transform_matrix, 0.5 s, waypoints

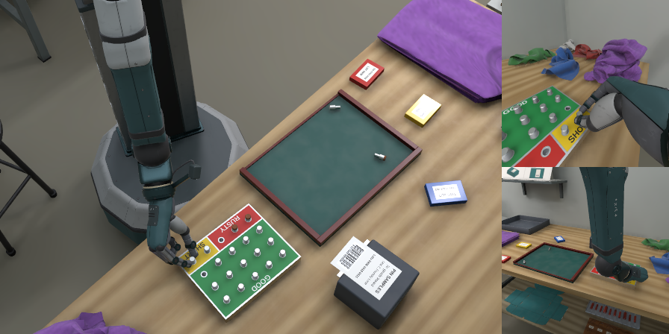R 669 -93 38, 48 38 -79, 63 -78 1, 2, tips 15 33 124, 16 56 125, 7 45 66. Camera 1164 -145 1133, -50 19 -84, 38 93 -1
matrix: 0.611 0.628 0.483 0.669 0.498 -0.778 0.382 -0.093 0.616 0.007 -0.788 0.038; gripper: 0.002; thumb: 0.015 0.033 0.124; index: 0.016 0.056 0.125; middle: 0.007 0.045 0.066

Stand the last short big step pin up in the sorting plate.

matrix: 0.606 0.629 0.488 0.669 0.500 -0.777 0.381 -0.093 0.619 0.013 -0.785 0.036; gripper: 0.008; thumb: 0.015 0.030 0.125; index: 0.016 0.060 0.125
